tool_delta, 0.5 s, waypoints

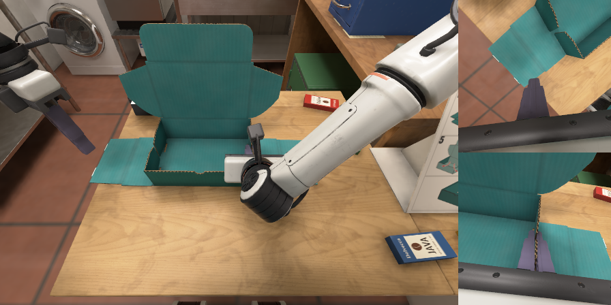R 57 432 349, 1 59 81, 100 1 -1, 2. L -311 346 289, 17 98 -10, 84 -20 -50, 0. Base. Head 0 52. Camera 457, 0 78 62, 100 0 0

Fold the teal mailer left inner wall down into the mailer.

R500500500500500500498 L465442546489514442500 B500500500
